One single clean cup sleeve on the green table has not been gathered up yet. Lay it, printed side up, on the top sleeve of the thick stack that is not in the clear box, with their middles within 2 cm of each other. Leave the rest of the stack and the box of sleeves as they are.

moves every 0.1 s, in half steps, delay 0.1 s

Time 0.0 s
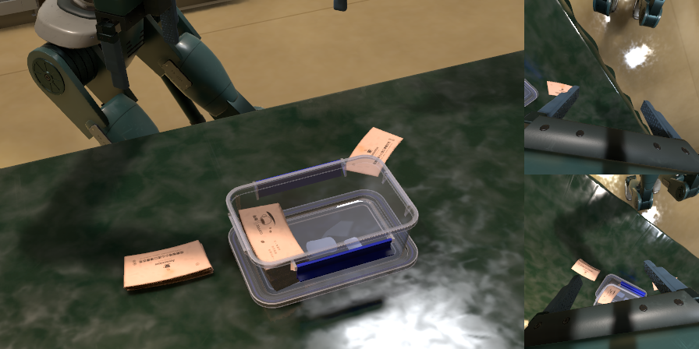C541 R452642472500600500546500589110e379602476 L530656540500600500546500589110e534613614

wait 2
R498502496500504500500
R496506492501508498500
R493512488504514498500e491518499
R493516486505518496500e488522499
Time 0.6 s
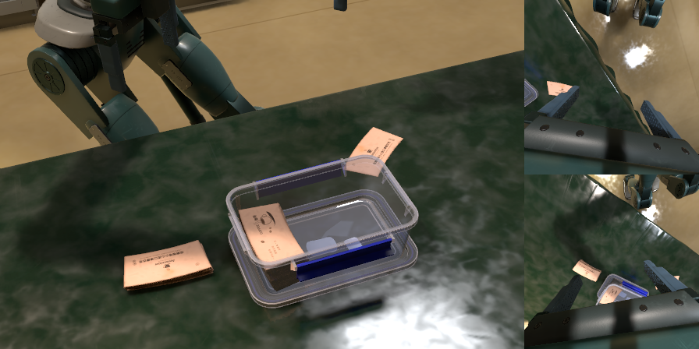C541 R452643470501600501551498586110e378605476 L530656540500600500546500589110e534613614

R493520486505522496500e489530498
R494528484508524496500e488540497
R497534483509528497500e495548494
R502538487509530497500e500550493
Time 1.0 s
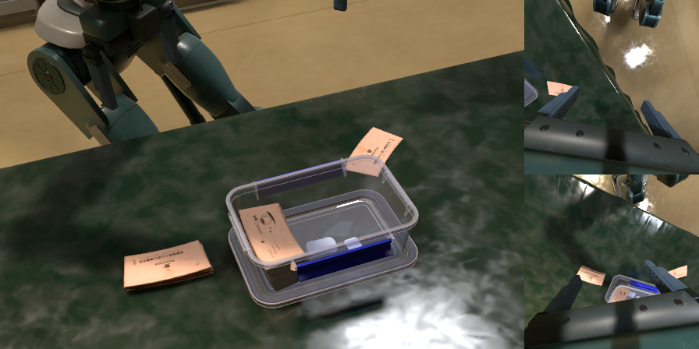C541 R451649467505600507566492575110e376613475 L530656540500600500546500589110e534613614

R510542490511528498500e506554492
R518544495511528498500e511558491
R526546501512526501500e524558490 Le498500499
R535544505509524501500e536552486
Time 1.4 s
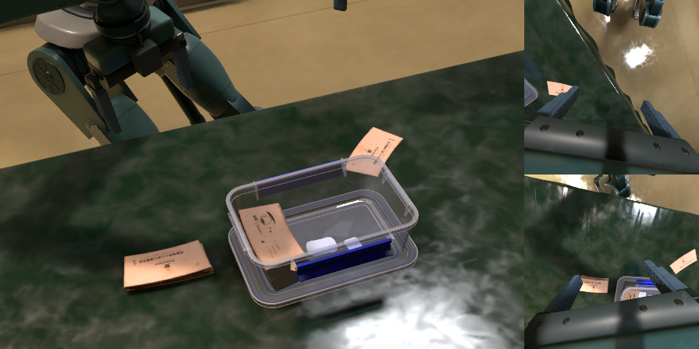C541 R454658465508599514579485559110e379625473 L530656540500600500546500589110e534613614

R551542510509522501500e547550484
R556540517507518505500e556548485
R559532521504516505500e562538487
R562526523501514506500e564524488
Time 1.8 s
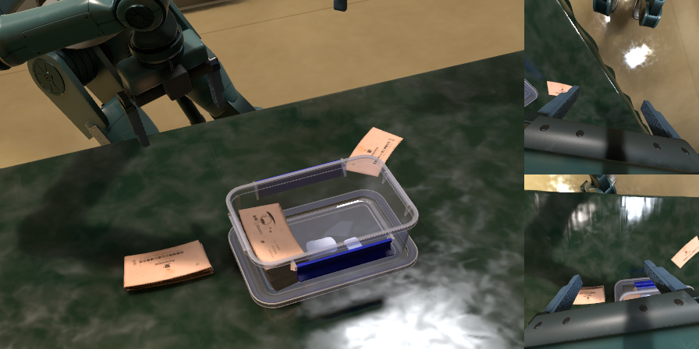C541 R464665468508598517587485547110e387633470 L530656540500600500546500589110e534613613

R562518523495510507500e564510488
R560510522493508507500e563500490
R557504522491508506500e561498493
R551500520489508505500e561494496
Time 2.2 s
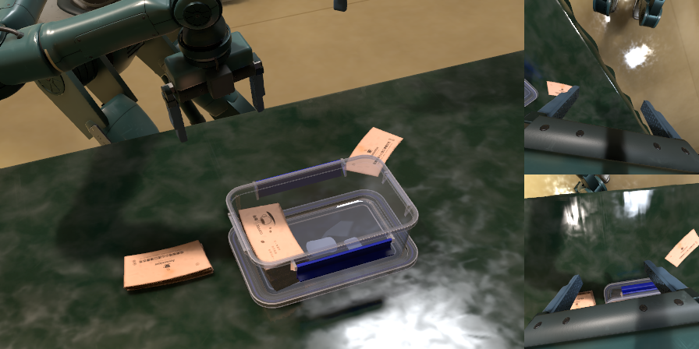C541 R478668473503599513591492540110e404636467 L530656540500600500546500589110e534613613

R546496517488506504500e553488497
R540494513488504504500e547484498
R532492510489504502500e539486500
R523494509491504503500e529488500
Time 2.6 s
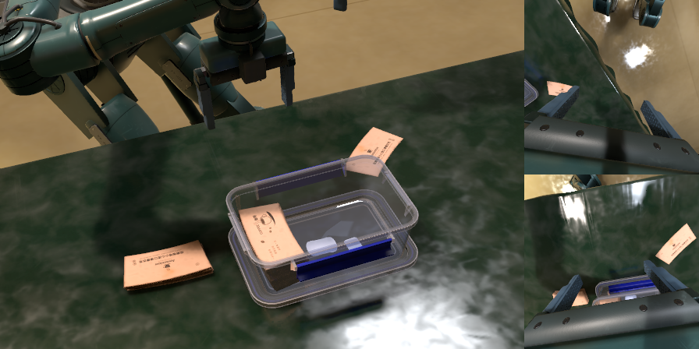C541 R486668476501600505593498537110e413634467 L530656540500600500546500589110e534613613

R517496507492502502500e522486500
R511496502e512496501
Re504502501
R500500500
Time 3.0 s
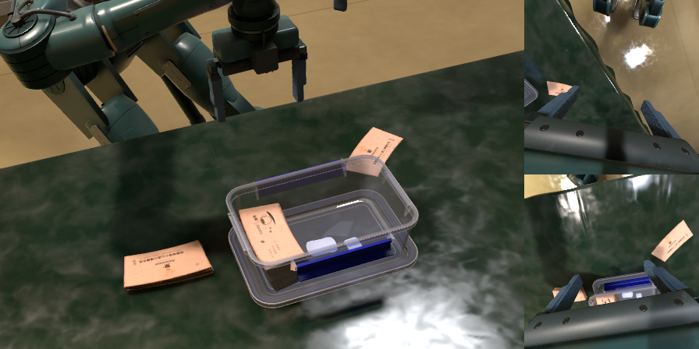C541 R490666477500600500593500536110e418632467 L530656540500600500546500589110e534613613

hold
hold
R519510504500510500476
R542518507500522500500
R565530511500532500500
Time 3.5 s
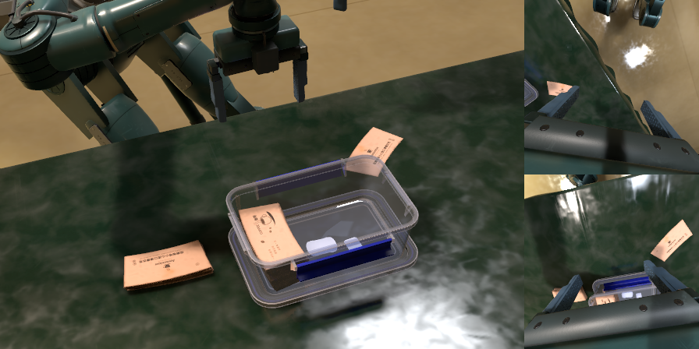C541 R491667478500600500594500534109e419633467 L530656540500600500546500589110e534613614

R579536512500538500500
R583540513500542500500
R583542513498542499500
R583546513498542499500
